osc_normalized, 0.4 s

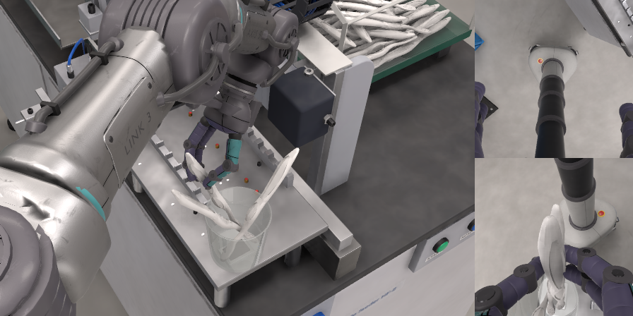R 329 -234 1054, -64 23 -73, 53 83 -20, 8, tips 0 -10 96, 8 8 97, -8 10 97. L 326 17 1295, 0 0 -100, 0 -100 0, 83, tips 0 50 96, 8 -49 97, -8 -49 97. Camera -145 -352 1657, 64 11 -76, 20 -98 3

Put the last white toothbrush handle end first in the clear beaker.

[0.000, -0.002, -0.044, 0.000, 0.000, 0.000, 0.80, 0.000, -0.092, 0.039, 0.000, 0.071, 0.032, 0.000, 0.081, 0.030, 0.000, 0.000, 0.000, 0.000, 0.000, 0.000, -1.00, 0.000, 0.000, 0.000, 0.000, 0.000, 0.000, 0.000, 0.000, 0.000]
